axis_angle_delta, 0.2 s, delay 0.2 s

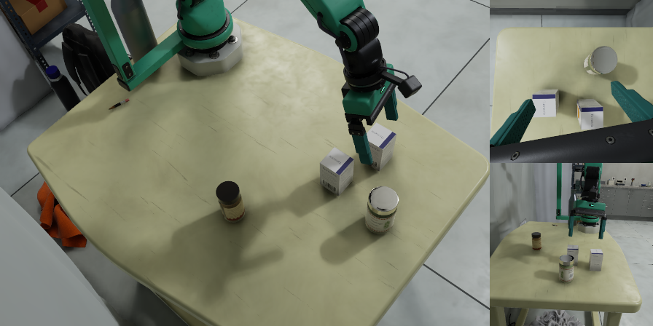R 547 -74 865, 32 -4 -95, 20 -97 11, 110. Camera 822 -591 1652, -45 34 -83, 73 67 -12

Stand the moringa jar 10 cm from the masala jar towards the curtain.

position: 3.3 -6.1 -3.4; rotation: 0.18 -0.28 -0.94 16.5
